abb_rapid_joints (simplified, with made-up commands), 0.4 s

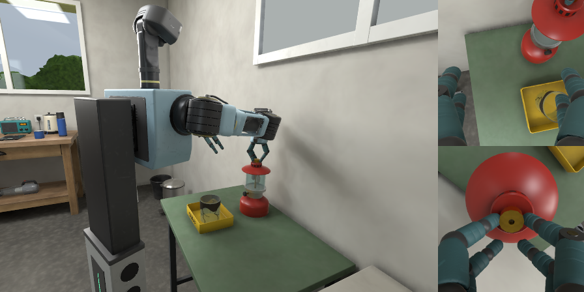R joints 80 12 -76 54 -105 93 110, 593 -91 285, 0 0 -100, -35 94 0, 23, tips 18 -19 132, 19 21 131, -19 16 130, -19 -18 131. L joints 68 54 -71 124 -118 70 -55, 491 108 330, 45 -31 -84, -56 -83 0, 112, tips 18 66 131, 19 -66 131, -19 -67 131, -19 66 131. Torso joints 810. Base. Camera -348 -670 600, 72 65 -23, 67 -74 2
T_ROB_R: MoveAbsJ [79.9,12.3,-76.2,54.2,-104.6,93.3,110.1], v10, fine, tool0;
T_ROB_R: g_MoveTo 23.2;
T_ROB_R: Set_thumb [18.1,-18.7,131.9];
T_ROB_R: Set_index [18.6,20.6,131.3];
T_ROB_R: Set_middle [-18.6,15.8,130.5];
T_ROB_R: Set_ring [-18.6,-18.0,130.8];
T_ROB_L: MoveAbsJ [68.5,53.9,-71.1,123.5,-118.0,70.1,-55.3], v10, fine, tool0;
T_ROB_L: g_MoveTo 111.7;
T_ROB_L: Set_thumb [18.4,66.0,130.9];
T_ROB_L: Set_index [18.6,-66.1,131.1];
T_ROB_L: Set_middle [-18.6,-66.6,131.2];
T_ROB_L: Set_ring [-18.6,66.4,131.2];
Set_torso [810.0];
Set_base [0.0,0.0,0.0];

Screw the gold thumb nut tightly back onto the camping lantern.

T_ROB_R: MoveAbsJ [78.0,15.4,-73.6,57.7,-106.7,94.5,161.8], v40, fine, tool0;
T_ROB_R: g_MoveTo 20.4;
T_ROB_R: Set_thumb [18.1,-17.8,131.9];
T_ROB_R: Set_index [18.6,18.6,131.3];
T_ROB_R: Set_middle [-18.6,15.9,130.4];
T_ROB_R: Set_ring [-18.6,-17.7,130.9];
T_ROB_L: Set_thumb [18.5,65.7,130.9];
T_ROB_L: Set_index [18.6,-65.7,131.1];
T_ROB_L: Set_middle [-18.6,-66.5,131.2];
T_ROB_L: Set_ring [-18.6,66.4,131.3];
